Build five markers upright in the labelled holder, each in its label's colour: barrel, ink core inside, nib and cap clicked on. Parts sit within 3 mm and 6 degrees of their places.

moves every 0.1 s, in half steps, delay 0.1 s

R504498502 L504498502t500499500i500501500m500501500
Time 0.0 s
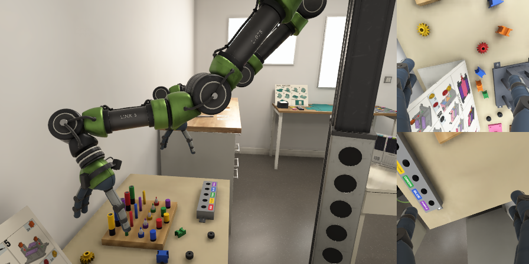C516 R478595513500600500409500542126t500425646i512574647m488574647e546516527 L442595386500600500591500458126t500575645i512426647m488426647e508521416

R502500508500500502500 L498498508500504502500t500491500i500509500m500509500
R500504520500502504500 L490498518502508504500t500488500i500512500m500512500
R498508538500504510500 L480496530506518506500t500489500i500511500m500511500
R495512556500508516500 L472496542510530510500t500489500i500511500m500511500
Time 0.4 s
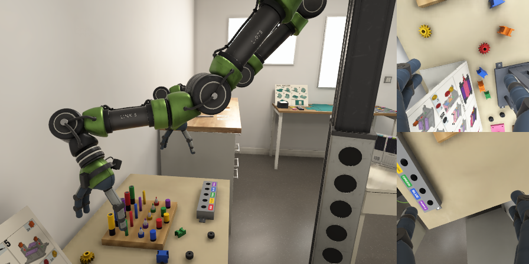C516 R478595514499600500410499543126t500425646i512574647m488574647e546516527 L440595387499600501589501455112t500566646i512436647m488436647e508521416

R495514568502508522500 L466496552514540514500t500489500i500511500m500511500
R495512576502510524500 L463496558514544516500t500489500i500511500m500511500
R497510578502510524500 L461494562514546516500t500489500i500511500m500511500
R497506582504510524500 L461494564512546514500t500489500i500511500m500511500
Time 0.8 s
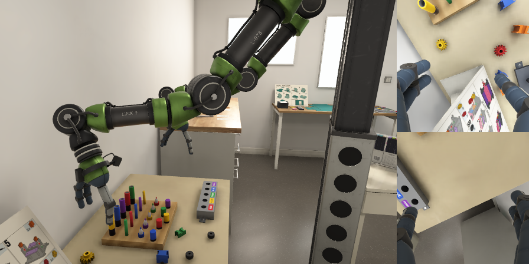C516 R476598527486599501413487548126t500425646i512574647m488574647e554523533 L433595397492599510575512435084t500551646i512450647m488450647e508523420

R499504582504508524500 L463494564512548514500t500489500i500511500m500511500
R501500582506508524500 L465492566510548514500t500489500i500511500m500511500
R505496582506508522500 L469492568510548514500t500489500i500512500m500512500
R507492582506508522500 L471490570510548514500t500488500i500512500m500512500
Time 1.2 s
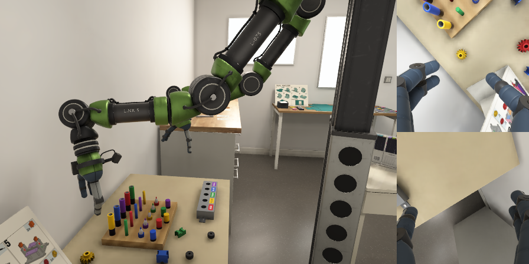C516 R475598540473596504418475551126t500425646i512574647m488574647e561527537 L427594407489598519554522419058t500538646i512463647m488463647e509524424

R509488580508508522500 L473488570508548514500t500488500i500512500m500512500
R511486580508508522500 L477486568508548512500t500486497i500510498m500510498
R515484578510508520500 L479486568506550512500t500496500i500504500m500504500
R517480578510508520500 L483486568506550512500t500488497i500509498m500509498
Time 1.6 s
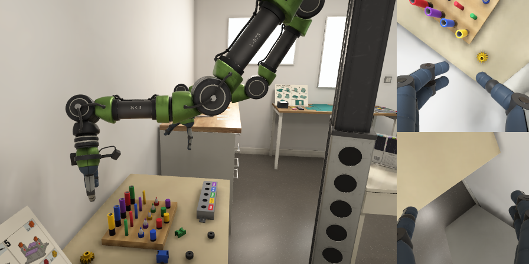C516 R476596554462592510424463554126t500425646i512574647m488574647e569531540 L422592419488596526528528408033t500524645i512475646m488475646e510525427

R519478576510506518500 L485486570504550512500t500502501i500500501m500500501
R521474576510506518500 L487486570504550510500
R523470574510506516500 L489484570502548510500
R527470572510506516500 L493484570500548510500
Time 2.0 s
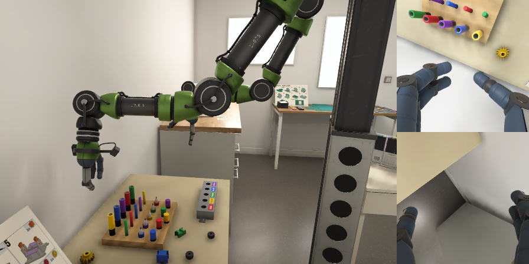C516 R479592566453587516430453554126t500425646i512574647m488574647e576534542 L420590430491595531499531405033t500525645i512475647m488475647e511526431

R529468570512506516500 L495484568500550510500i500499500m500499500
R531466568512506514500 L499484568500550510500
R533462566512506514500 L501484566500550508500
R533460564512506512500 L503484566498550508500
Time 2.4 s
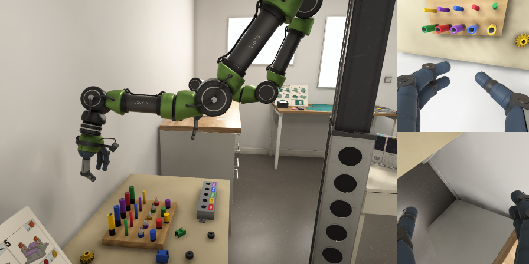C516 R483587578447582523436444553126t500425646i512574647m488574647e582536543 L419588441495594533471530409034t500526645i512475647m488475647e513527434

R535460562512506512500 L505484566496550508500
R535458562512506512500 L507484564496550508500
R537458560512506512500 L511484564494550508500
R539456558512506510500 L513484562494550506500
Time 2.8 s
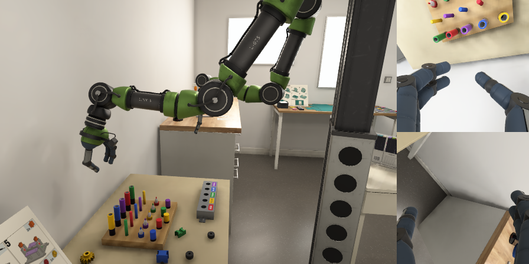C516 R488581587443577529441437551126t500425646i512574647m488574647e587537543 L419586451500595531448527419034t500526645i512474647m488474647e515527437

R541454554512506510500 L515484560494550506500
R542452552512506508500 L517482560494548506500
R544452550514506508500 L519482558492548506500
R544450550514508508500 L519484558490550506500
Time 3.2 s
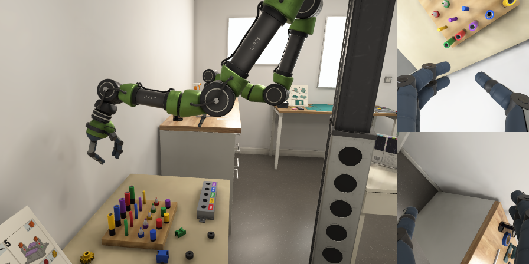C516 R495572597440571536447430548126t500425646i512574647m488574647e592539542 L422583462506596526424521438034t500526645i512474647m488474647e517529441

R544450548514506508500 L521484554490550506500
R544448546512506506500 L524484554490550506500
R546448544512506506500 L526484552490548506500
R546446542512506506500 L526482552488548506500
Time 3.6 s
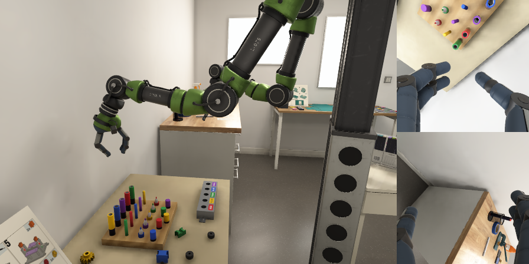C516 R501565604438566543451425545126t500425646i512574647m488574647e595539542 L425581470509598519411516458034t500526645i512474647m488474647e519529443

R546444542514508506500 L526482550488548506500
R544444540514506506500 L526482548488548508500
R544444538514508506500 L526482546488548508500
R544442536516508508500 L526484544486548508500
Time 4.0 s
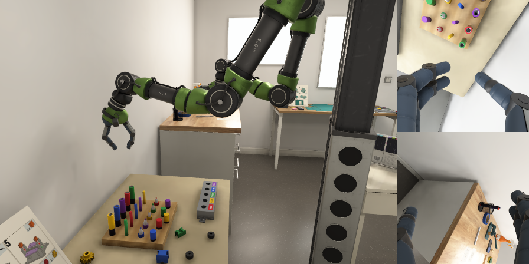C516 R508556612438561549455421541126t500425646i512574647m488574647e598540541 L429579478509599509402510483034t500526645i512474647m488474647e522530446

R540446532514506506500 L524484540488542506500
R534454526512504504500 L520486534490534506500
R524466520506504502500 L514488522494524504500
R514480510 L508494512
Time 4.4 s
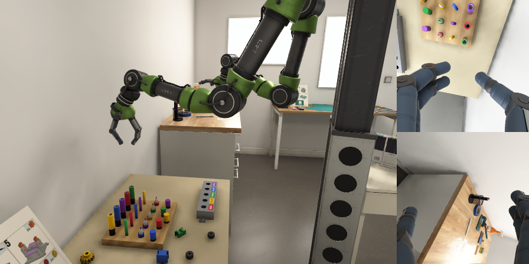C516 R515547617438555556459416537126t500425646i512574647m488574647e600540541 L433576485506600500400506507034t500526645i512474647m488474647e525531449

hold
hold
R502498498
hold
hold
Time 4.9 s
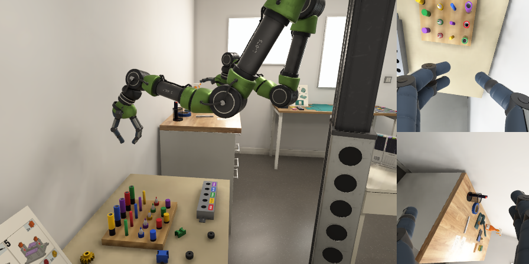C516 R515546618438554556460416537126t500425646i512574647m488574647e600540541 L433576485506600499401506509034t500526645i512474647m488474647e525531449

hold
R504498498 L504496498
hold
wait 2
R502498498 B499501500
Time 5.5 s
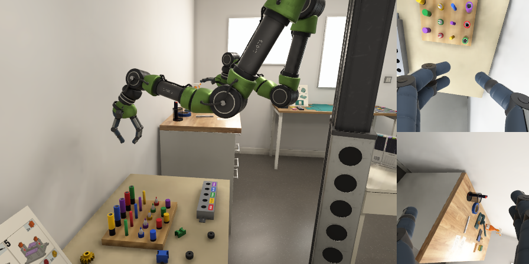C516 R516546618438554556460416537126t500425646i512574647m488574647e600540541 L433576485506600500401506509034t500526645i512474647m488474647e526531449

B494508500
B485521500
B476533500
B470540500
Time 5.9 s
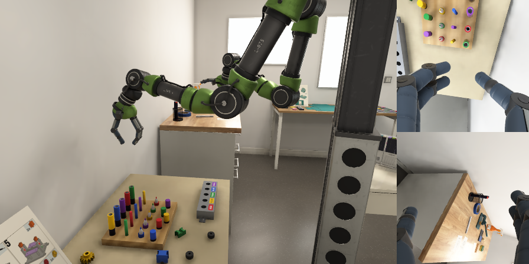C516 R517547611438555556460416538126t500425646i512574647m488574647e602540531 L435576478506600499401506509034t500526645i512474647m488474647e528532439

B468542501
B471539501
B478530500
B488516500
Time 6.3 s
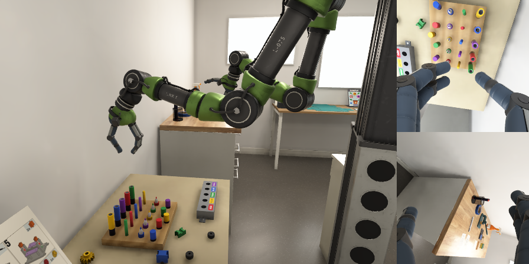C516 R522545586438554557460416536126t500425646i512574647m488574647e606540511 L440575453506600501401506509034t500526645i512474647m488474647e532531419

hold
hold
hold
hold
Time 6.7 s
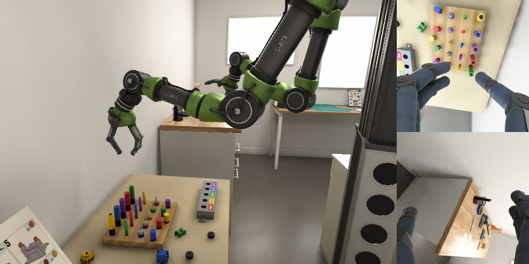C516 R521547589438555556460416537126t500425646i512574647m488574647e606540511 L439576456506600499401506509034t500526645i512474647m488474647e532531418

hold
hold
hold
hold
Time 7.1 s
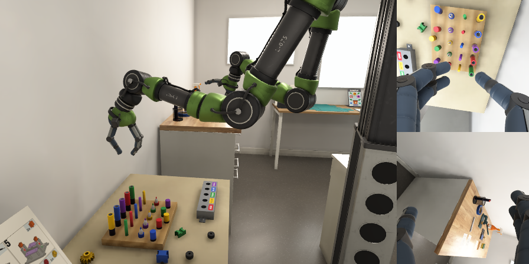C516 R522545586438554556460416536126t500425646i512574647m488574647e606540510 L440576453506600500401506509034t500526645i512474647m488474647e532532418

hold
hold
hold
hold
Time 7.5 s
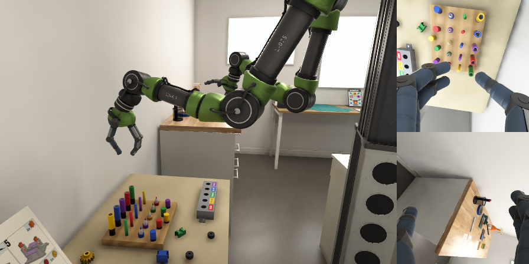C516 R521546588438555556460416537126t500425646i512574647m488574647e606540510 L439576455506600499401506509034t500526645i512474647m488474647e532531418

hold
R502500496 L502502496
R500514498e496516502 L500514498e496514502
R500534500e496534502 L500532500e496532502
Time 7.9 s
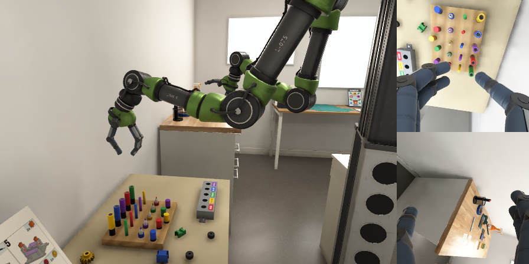C516 R522546587438554556460416537126t500425646i512574647m488574647e606540510 L439576454506600500401506509034t500526645i512474647m488474647e532532418

R502552500e498550502 L502550500e498548502
R502564500e502556498 L502564500e500554500
R502564498e502556498 L502564500e500554500
R502560498e500554500 L502560498e498554500
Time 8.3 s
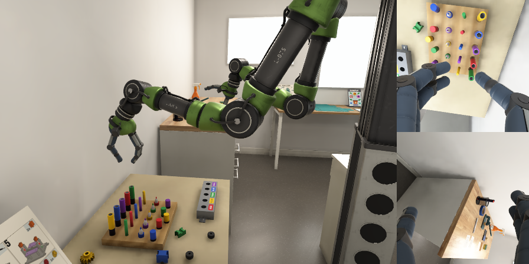C516 R521556587438554556460416537126t500425646i512574647m488574647e607549510 L439586455506600500401506509034t500526645i512474647m488474647e532540418

R502554498e498554502 L502554498e498554502
R502552498e498554502 L502554498e498554502
R502550498e496554502 L502550498e498554502
R502540498e494554506 L502540500e496552502
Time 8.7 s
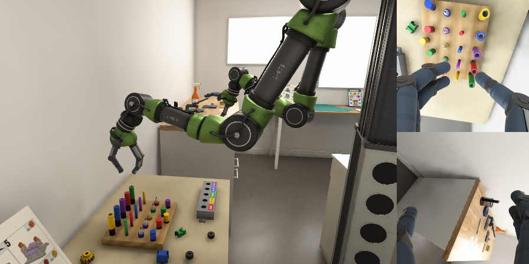C516 R521565587438554556460416537126t500425646i512574647m488574647e607558510 L439595454506600500401506509034t500526645i512474647m488474647e532549418

Re494538506 Le496536502
hold
R502500500 L502500498
hold
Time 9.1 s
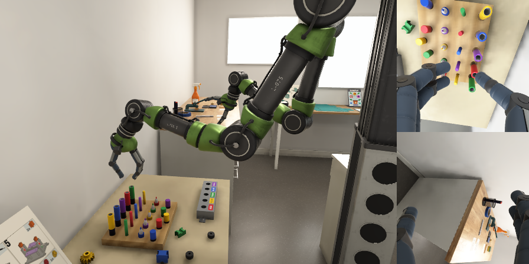C516 R521568587438554556460416537126t500425646i512574647m488574647e606563510 L439598455506600500401506509034t500526645i512474647m488474647e532554418

hold
L492500518
L480504538
L467520560
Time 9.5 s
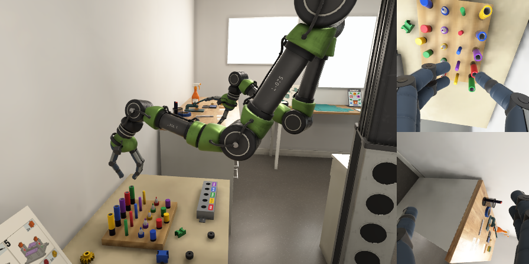C516 R522568587438554556460416537126t500425646i512574647m488574647e606563510 L439598456506600500401506509034t500526645i512474647m488474647e531554418

L463540566500502500500
L469568554
L482586536500504500500
L492586518
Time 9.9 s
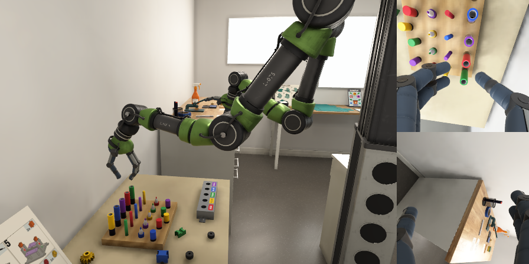C516 R521569587438554556460416537126t500425646i512574647m488574647e606563510 L433606466506600499401507510034t500526645i512474647m488474647e525549424

L498572506
L500544502
hold
hold
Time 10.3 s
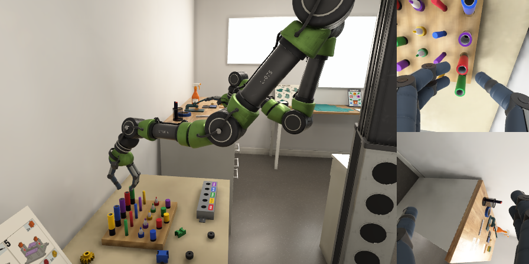C516 R521569587438554556460416537126t500425646i512574647m488574647e606563510 L432617467507600499401507511034t500526645i512474647m488474647e522547426

hold
hold
L502522498t500496500i500505500m500505500
L502544498502500502500t500488500i500513500m500513500
L502556498t500488500
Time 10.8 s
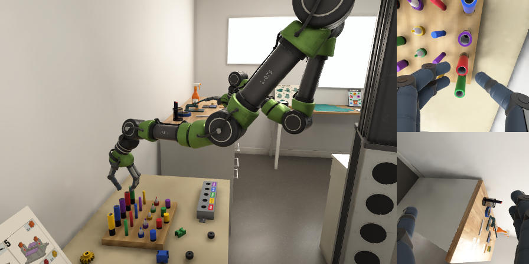C516 R522569587438554556460416537126t500425646i512574647m488574647e606563510 L432619467506600499401506511031t500524646i512476647m488476647e521546426

L502548500t500498499i500502499m500502499
L500530500t500497499i500503499m500503499
hold
L502504498t500495500i500504500m500504500
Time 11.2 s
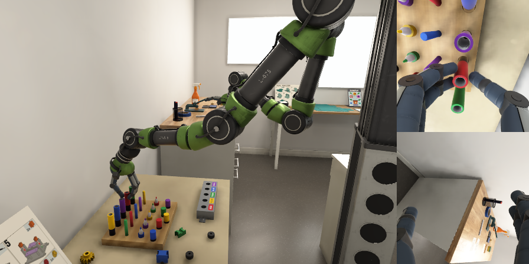C516 R521569587438554556460416537126t500425646i512574647m488574647e606563510 L432626467506600500401506511016t500517645i512484646m488484646e520545427

Lt500497500
hold
Li500503499m500503499
hold
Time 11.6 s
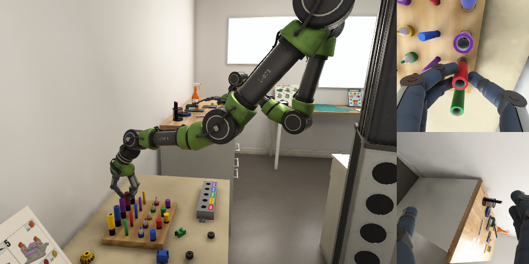C516 R522569587438554556460416537126t500425646i512574647m488574647e606563510 L432627467506600500401505511012t500515645i512486647m488486647e520545427

hold
L502472498
L502442498
L504404498
L514382498
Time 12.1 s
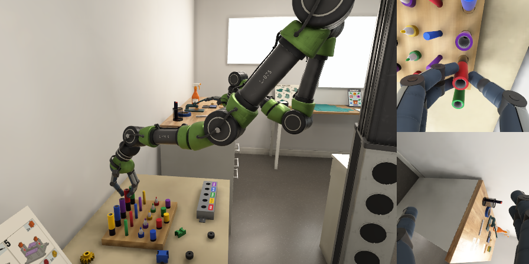C516 R521569587438554556460416537126t500425646i512574647m488574647e606563510 L432620467505600500401505511012t500515645i512486647m488486647e522547426

L552390499
L594416501500502500500
L628452499
L644476500
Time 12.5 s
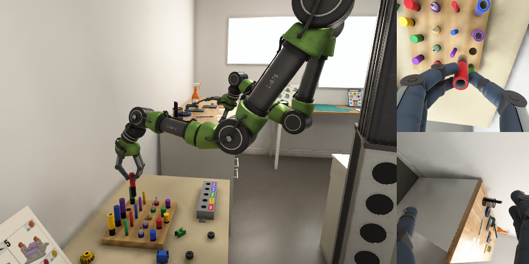C516 R521569587438554556460416537126t500425646i512574647m488574647e606563510 L443605468505600500401505511012t500515645i512486647m488486647e533554422

L650492500
L652498500500502498500
L652502500
L652504500
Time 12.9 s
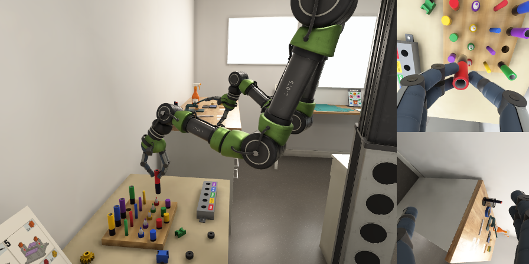C516 R522569587438554556460416537126t500425646i512574647m488574647e606563510 L468604468505600500401505512012t500515645i512486647m488486647e551561414

L650510500
L648516498
L642530498500502500500
L630542499
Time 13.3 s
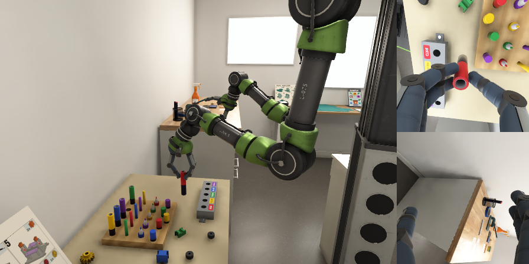C516 R522569587438554556460416537126t500425646i512574647m488574647e606563510 L492606468505600500401505513012t500515645i512486647m488486647e566563404

L600552499
L566554499
L534540498500500498500
L514522498
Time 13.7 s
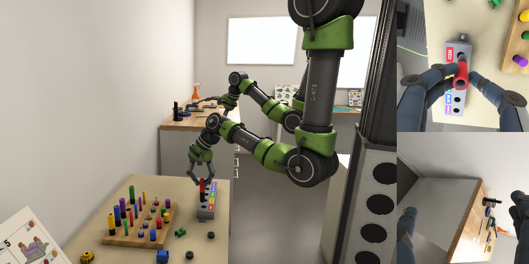C516 R522569587438554556460416537126t500425646i512574647m488574647e606563510 L505614468504600500401504513012t500515645i512486647m488486647e573563397

hold
hold
hold
L504508500500500502500
L504516500500500504500
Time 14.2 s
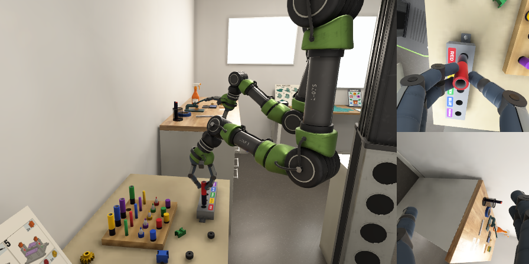C516 R521569587438554556460416537126t500425646i512574647m488574647e606563510 L506615468505600500401505513012t500515645i512486647m488486647e573563397

L504522500500500506500
L502526500
L500532500
L500538500
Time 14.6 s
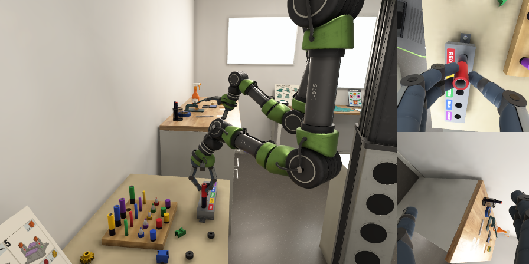C516 R521569587438554556460416537126t500425646i512574647m488574647e606563510 L506619468503600500401503513012t500515645i512486647m488486647e573563396

L502540500
L502536498
L502524498
hold
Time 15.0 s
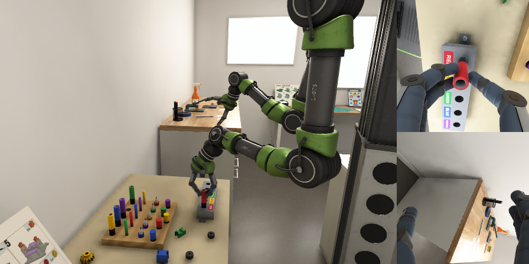C516 R521569587438554556460416537126t500425646i512574647m488574647e606563510 L506625468502600500401502513012t500515645i512486647m488486647e573563396

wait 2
Li500501500m500501500
Lt500499500
Lt500501500i500499500m500499500
Lt500503500i500498500m500498500
Lt500504500i500496500m500496500
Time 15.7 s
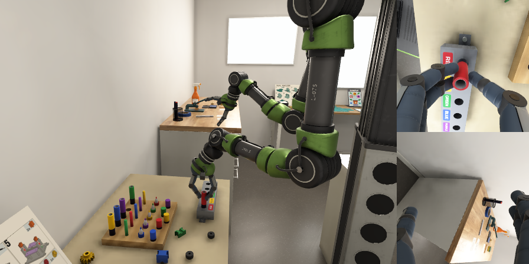C516 R521569587438554556460416537126t500425646i512574647m488574647e606563510 L506626468502600500401502513013t500516646i512485647m488485647e573563396

Lt500505500i500495500m500495500
Lt500509500i500491500m500490500
Li500492500m500492500
hold
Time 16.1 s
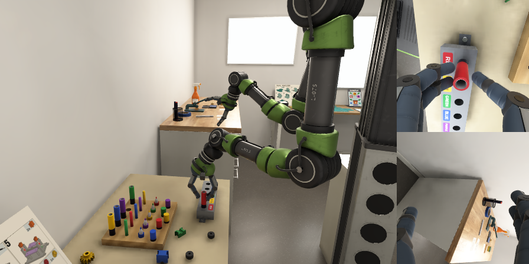C516 R521569587438554556460416537126t500425646i512574647m488574647e606563510 L506627468502600500401502513027t500523646i512479647m488479647e573563396

hold
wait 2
L500494498
L500470498
L500442498
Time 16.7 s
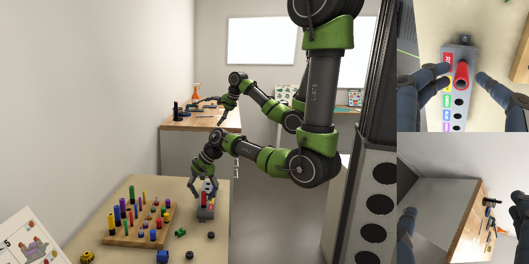C516 R521569587438554556460416537126t500425646i512574647m488574647e606563510 L506626468502600500401502513035t500527646i512475647m488475647e573563396

L502404498
L496384496
L462402480500498498500
L422438461500494498500
